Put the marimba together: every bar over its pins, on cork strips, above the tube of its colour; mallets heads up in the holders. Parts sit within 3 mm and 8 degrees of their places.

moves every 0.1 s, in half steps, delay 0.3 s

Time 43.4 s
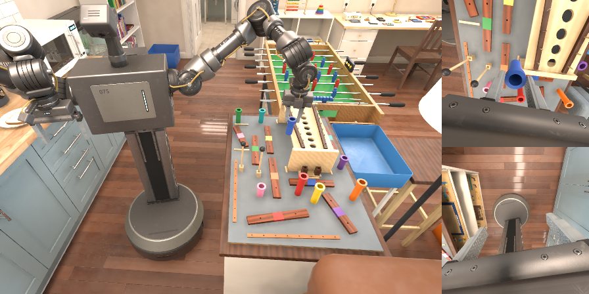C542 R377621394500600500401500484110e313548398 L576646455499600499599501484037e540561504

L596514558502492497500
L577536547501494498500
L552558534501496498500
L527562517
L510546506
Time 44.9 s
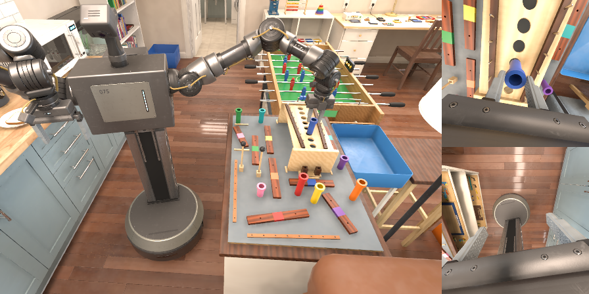C542 R377621394500600500401500484110e313548398 L606661472500600500600500493037e549574498

L500524500
L499538502
L499548502
L500554500
L500550500
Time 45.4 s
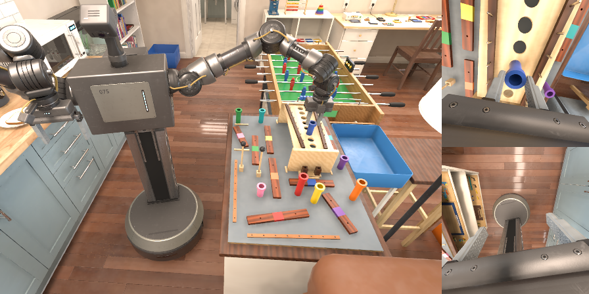C542 R377621394500600500401500484110e313548398 L606667472500600500600500493037e551578499

L498538499
L500524500
L500512500
hold
hold
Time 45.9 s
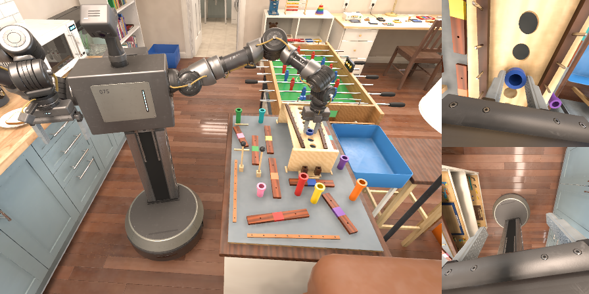C542 R377621394500600500401500484110e313548398 L605678472500600500600500493037e553584500

hold
L500500500500500500510
hold
hold
hold
L500492500
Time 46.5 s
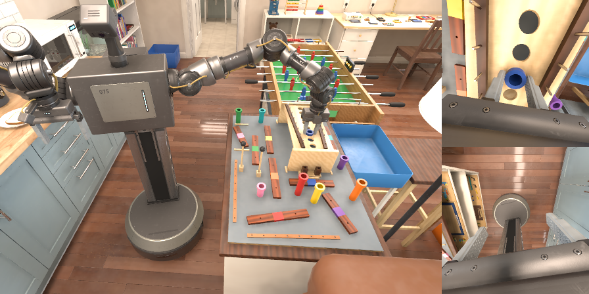C542 R377621394500600500401500484110e313548398 L606679472500600500600500493047e553585500

L500478500
L498456499500500500509
L498430499
L492426482
L483440449e488460473
L471470420
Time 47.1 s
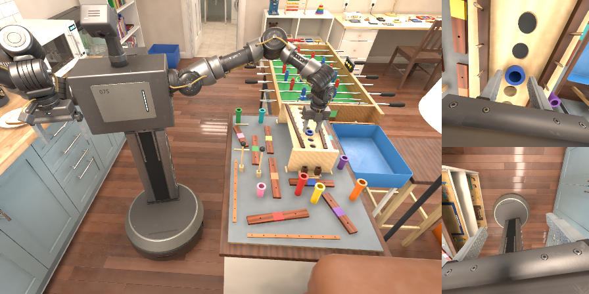C542 R377621394500600500401500484110e313548398 L606673472500600500600500493052e552580500

L468498402
L465516394
L465522394
L464522395
L463520395
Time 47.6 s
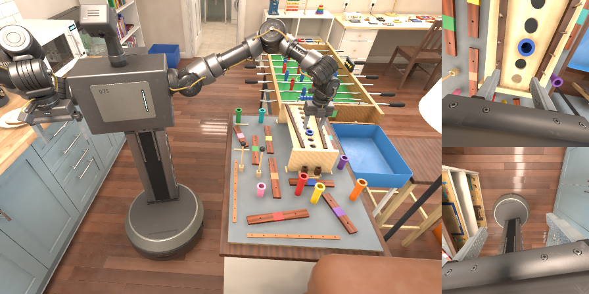C542 R377621394500600500401500484110e313548398 L599663455500600500600500493056e551576490

L463520393
L466518392
L466520396
L466518401
L472514418
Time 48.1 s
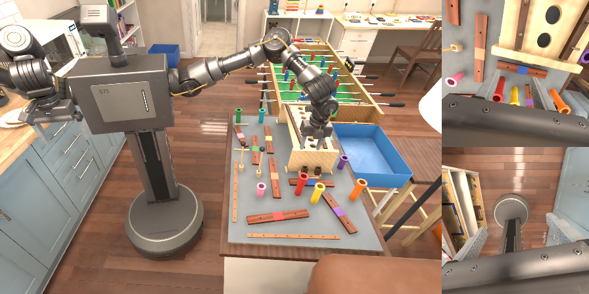C542 R377621394500600500401500484110e313548398 L590669428500600501600500493056e552578471

L482508442
L490504469
hold
L501500498
hold
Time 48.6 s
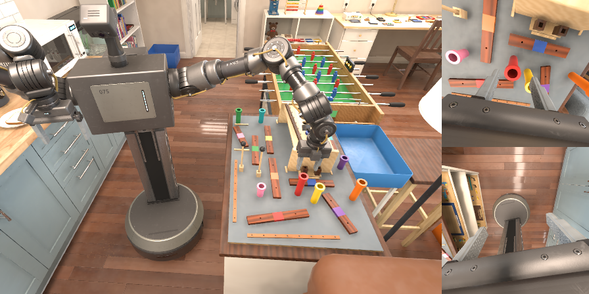C542 R377621394500600500401500484110e313548398 L583673408500600501600500493056e549579456

hold
L497510501
L497524501500498500500
L498538503
L501544503
